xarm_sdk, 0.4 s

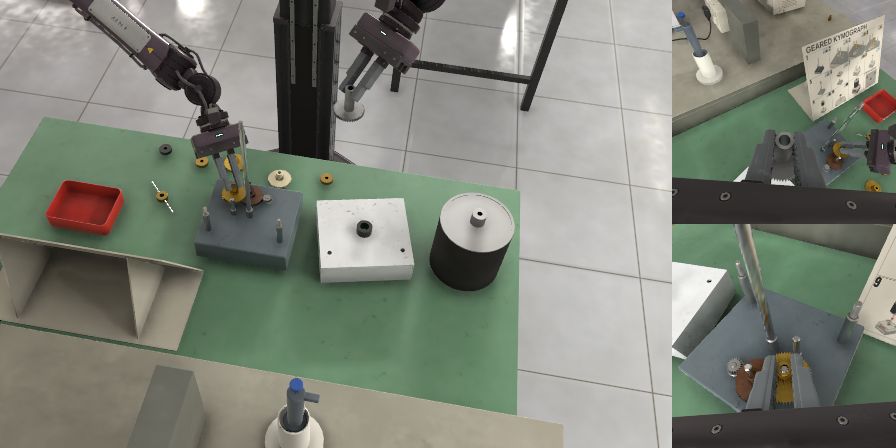R 463 -43 875, 63 44 -64, 57 -82 0, 13. L 481 200 1209, 62 -45 -64, -59 -81 0, 17. Base. Camera 1376 309 2025, -59 -8 -80, -18 98 4
right.set_servo_cartesian([463.4, -42.8, 875.4, -179.8, -49.9, 34.7])
right.set_gripper_position(102)
left.set_servo_cartesian([480.6, 200.4, 1208.8, 180.0, -49.9, -35.8])
left.set_gripper_position(131)
base.move(0.0, 0.0, 0.0)

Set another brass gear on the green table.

right.set_servo_cartesian([459.4, -51.1, 929.2, -179.8, -49.9, 34.6])
right.set_gripper_position(3)
left.set_servo_cartesian([480.2, 200.4, 1209.3, 180.0, -50.0, -35.9])
left.set_gripper_position(0)
base.move(-0.1, -0.1, 0.0)
